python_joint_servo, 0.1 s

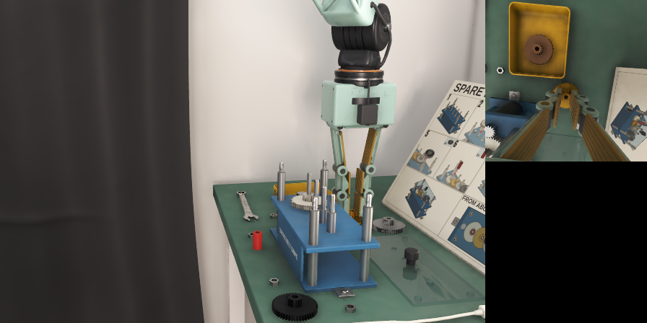R joints 45 67 56 0 57 -44, 760 -730 34, 0 0 -100, -2 -100 0, 18. Torso joints 202. Base. Camera -143 -348 370, 95 -17 -25, -18 -98 0
arm.servo_j([0.785, 1.167, 0.986, 0.000, 0.989, -0.768])
arm.gripper.move(0.018)
torso.move(0.202)
base.move(0.000, 0.000, 0.000)

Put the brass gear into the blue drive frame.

arm.servo_j([0.785, 1.158, 0.990, 0.000, 0.994, -0.768])
arm.gripper.move(0.000)
